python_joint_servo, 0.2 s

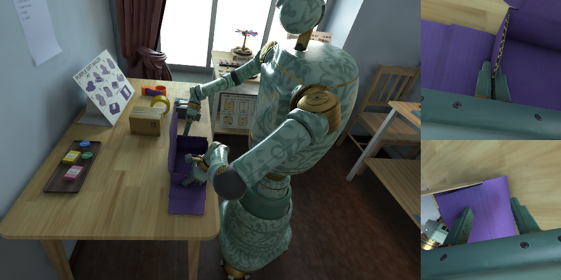R joints 30 46 -47 112 81 -65 66, 433 -132 825, 23 59 -77, -2 -79 -61, 59. L joints 69 31 -114 113 39 -87 132, 421 115 760, 56 -2 -83, -3 -100 1, 3. Torso joints 325. Base. Camera 429 785 1516, -10 -78 -61, -99 5 11
right.servo_j([0.524, 0.805, -0.820, 1.947, 1.415, -1.129, 1.152])
right.gripper.move(0.059)
left.servo_j([1.210, 0.539, -1.997, 1.964, 0.689, -1.516, 2.300])
left.gripper.move(0.003)
torso.move(0.325)
base.move(0.000, 0.000, 0.000)

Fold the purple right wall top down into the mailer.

right.servo_j([0.593, 0.731, -0.891, 1.960, 1.314, -1.282, 1.331])
right.gripper.move(0.044)
left.servo_j([1.204, 0.539, -2.000, 1.955, 0.675, -1.502, 2.301])
left.gripper.move(0.000)
